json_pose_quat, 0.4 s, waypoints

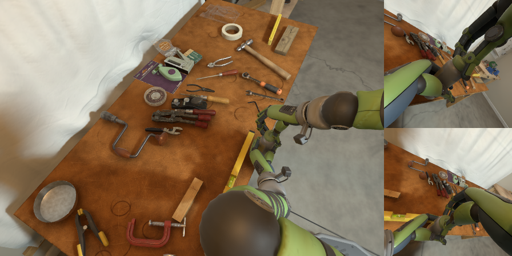R 583 257 212, 0 -1 -100, 90 43 -1, 33, tips 12 17 147, 24 65 144, 5 66 144. L 590 215 120, 50 -79 -35, -82 -56 10, 11, tips 14 -33 149, 23 -61 142, 6 -55 141. Camera 285 574 862, 52 -12 -85, -27 -96 -3
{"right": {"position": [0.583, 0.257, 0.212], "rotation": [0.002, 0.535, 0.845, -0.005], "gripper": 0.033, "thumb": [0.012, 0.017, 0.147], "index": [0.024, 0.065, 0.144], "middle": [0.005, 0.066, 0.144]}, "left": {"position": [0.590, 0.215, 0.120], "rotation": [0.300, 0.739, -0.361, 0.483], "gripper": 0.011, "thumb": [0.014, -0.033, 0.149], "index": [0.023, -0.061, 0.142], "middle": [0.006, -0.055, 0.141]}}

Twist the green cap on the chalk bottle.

{"right": {"position": [0.582, 0.256, 0.211], "rotation": [-0.001, 0.219, 0.976, -0.003], "gripper": 0.018, "thumb": [0.017, 0.045, 0.147], "index": [0.021, 0.047, 0.138], "middle": [0.005, 0.055, 0.140]}, "left": {"position": [0.590, 0.216, 0.121], "rotation": [0.298, 0.740, -0.364, 0.481], "gripper": 0.000, "thumb": [0.019, -0.062, 0.143], "index": [0.021, -0.045, 0.138], "middle": [0.006, -0.051, 0.139]}}
